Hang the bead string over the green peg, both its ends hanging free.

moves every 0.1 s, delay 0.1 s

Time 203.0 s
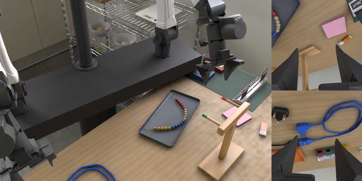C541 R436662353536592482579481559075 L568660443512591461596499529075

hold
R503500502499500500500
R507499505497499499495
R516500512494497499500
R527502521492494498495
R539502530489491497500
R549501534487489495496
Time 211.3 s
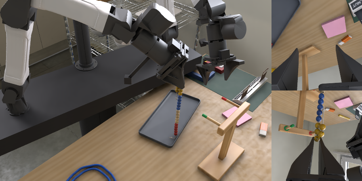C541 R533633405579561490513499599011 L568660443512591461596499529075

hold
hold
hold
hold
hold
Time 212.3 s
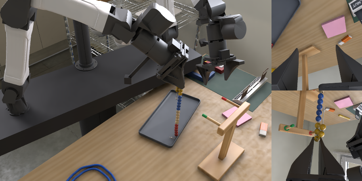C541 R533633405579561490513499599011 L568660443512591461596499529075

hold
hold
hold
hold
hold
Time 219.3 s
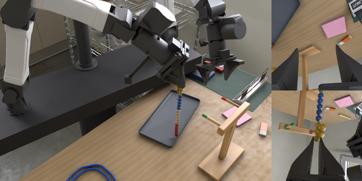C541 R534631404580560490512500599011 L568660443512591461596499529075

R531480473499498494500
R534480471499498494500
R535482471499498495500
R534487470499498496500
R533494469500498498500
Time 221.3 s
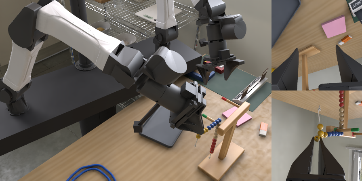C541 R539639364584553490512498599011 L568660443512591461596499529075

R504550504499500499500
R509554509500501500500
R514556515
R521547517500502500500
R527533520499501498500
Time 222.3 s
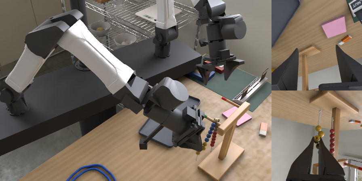C541 R544661372584554491511499599011 L568660443512591461596499529075

hold
R508501498
hold
hold
hold
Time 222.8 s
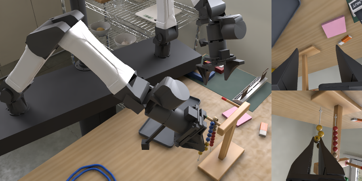C541 R546660371585552490512499599011 L568660443512591461596499529075

hold
hold
hold
hold
hold
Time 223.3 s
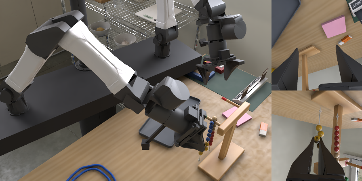C541 R546660371585552490512499599011 L568660443512591461596499529075

hold
hold
hold
hold
hold
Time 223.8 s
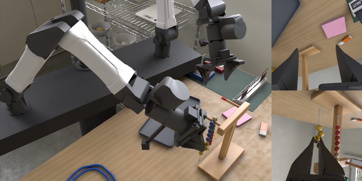C541 R546660371585552490512499599011 L568660443512591461596499529075

hold
hold
hold
hold
hold
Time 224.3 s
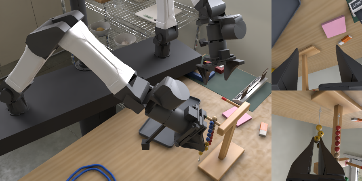C541 R546660371585552490512499599011 L568660443512591461596499529075

hold
hold
hold
hold
hold
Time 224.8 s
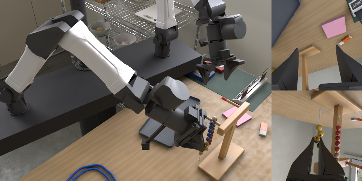C541 R546660371585552490512499599011 L568660443512591461596499529075

hold
hold
hold
hold
hold
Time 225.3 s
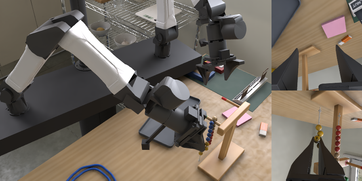C541 R546660371585552490512499599011 L568660443512591461596499529075

hold
hold
hold
hold
hold
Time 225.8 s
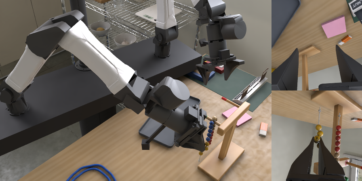C541 R546660371585552490512499599011 L568660443512591461596499529075

hold
hold
hold
hold
hold
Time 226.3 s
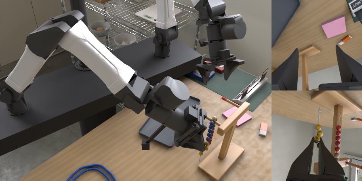C541 R546660371585552490512499599011 L568660443512591461596499529075

hold
hold
hold
hold
hold
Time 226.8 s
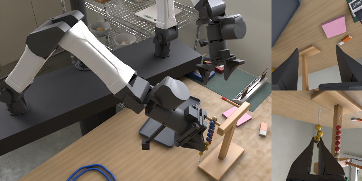C541 R546660371585552490512499599011 L568660443512591461596499529075

hold
hold
hold
hold
hold
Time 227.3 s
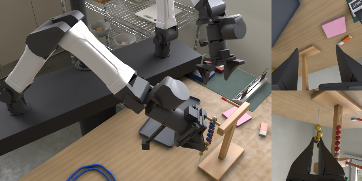C541 R546660371585552490512499599011 L568660443512591461596499529075

hold
hold
hold
hold
R500500500500500500500
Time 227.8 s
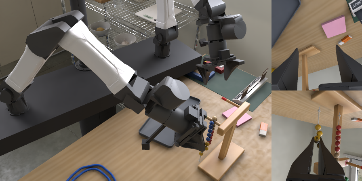C541 R546660371585552490512499599011 L568660443512591461596499529075

hold
hold
hold
R500500500500500500516
hold
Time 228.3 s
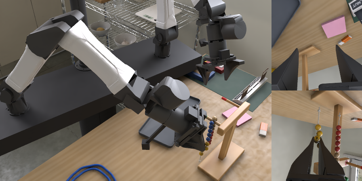C541 R546660371585552490512499599011 L568660443512591461596499529075

hold
hold
R500500501
R497498504500501499500
R493495508
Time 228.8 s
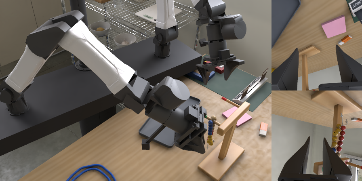C541 R546660371585552490512499599027 L568660443512591461596499529075

R485494515500501498500
R476491522500501498507
R467480528
R463468529498501494512
R463460526
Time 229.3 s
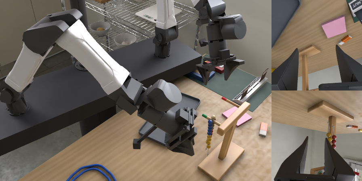C541 R536665377582556491512498599039 L568660443512591461596499529075

R466460521
R474467515
R482476510
R489486507
hold
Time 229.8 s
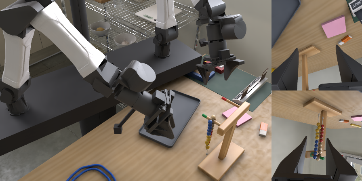C541 R525656383585552490512499599039 L568660443512591461596499529075

hold
R499491504
hold
hold
hold
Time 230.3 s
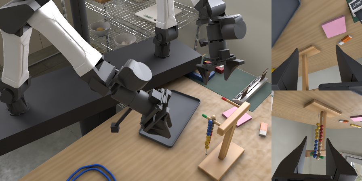C541 R523657384584553490512499599039 L568660443512591461596499529075

hold
hold
hold
hold
hold
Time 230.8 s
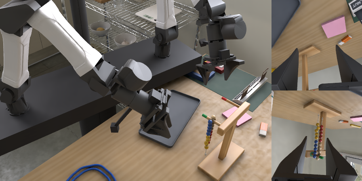C541 R523657384584553490513499599039 L568660443512591461596499529075

hold
hold
hold
hold
hold
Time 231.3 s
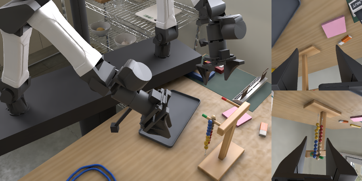C541 R523657384584553490512499599039 L568660443512591461596499529075

hold
hold
hold
hold
hold
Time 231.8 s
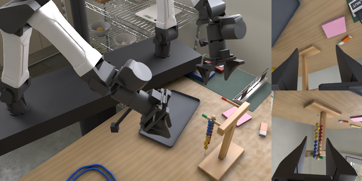C541 R523657384584553490512499599039 L568660443512591461596499529075

hold
hold
hold
hold
hold
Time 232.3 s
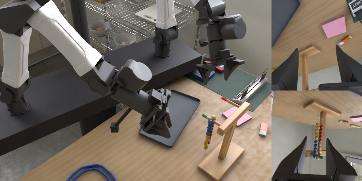C541 R523657384584553490512499599039 L568660443512591461596499529075

done
